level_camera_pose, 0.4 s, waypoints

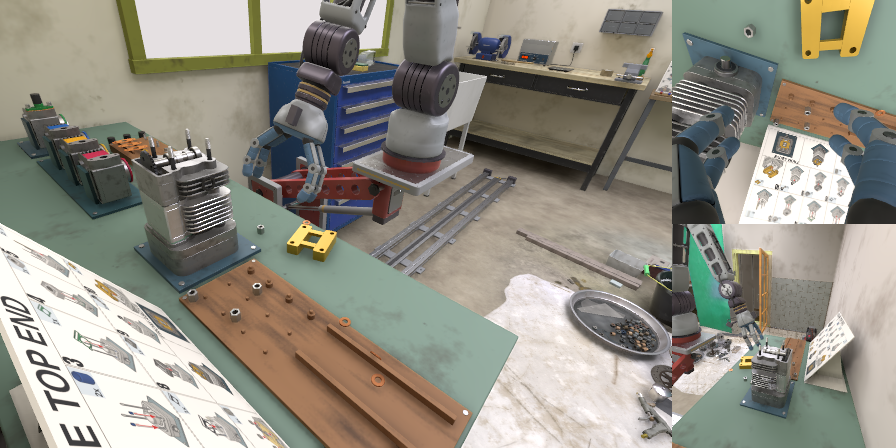R -86 281 584, -33 88 -34, 89 17 -41, 99, tips 19 -57 147, 18 58 147, -18 57 146, -18 -58 146. Camera 445, 4 53 85, 100 -7 0
R478570396467588466589517459099t500500500i500500500m500500500r500500500

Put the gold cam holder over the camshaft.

R494598403502600503595498469099t500501500
